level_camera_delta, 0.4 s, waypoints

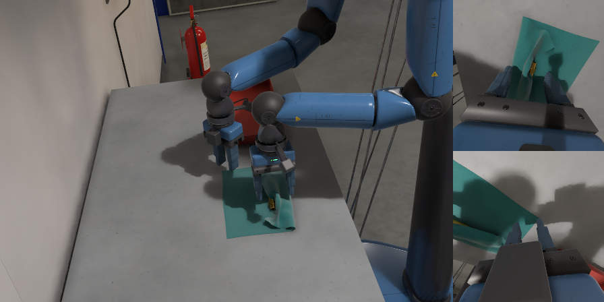R -85 806 1117, 0 100 0, -75 0 66, 34. L 28 797 973, 0 100 0, -99 0 -12, 65. Base. Camera 847, -6 57 82, 99 11 0

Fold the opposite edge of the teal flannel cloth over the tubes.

R500500500 L461491480499469500483 B500500500
